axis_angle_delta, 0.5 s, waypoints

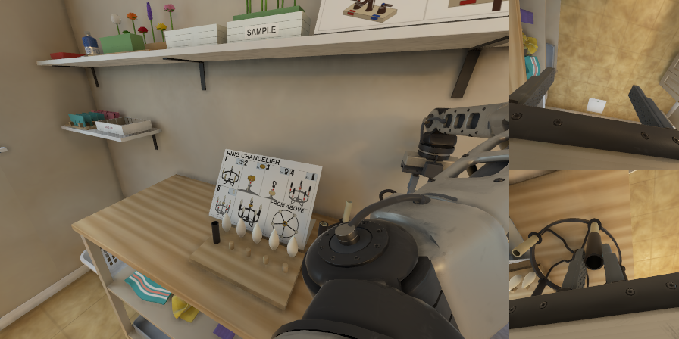R -90 -727 1086, 0 0 -100, -100 0 0, 24. L 398 66 1327, 0 0 -100, 0 100 0, 110. Base. Head -62 24. Camera 83 -82 1386, 43 -81 -41, -88 -47 0

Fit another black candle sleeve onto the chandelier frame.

right position: 0.0 0.0 -0.9; rotation: -0.55 -0.10 -0.83 0.1; gripper: 2.1
left position: 0.0 0.0 0.0
base: 0.0 0.0 0.0
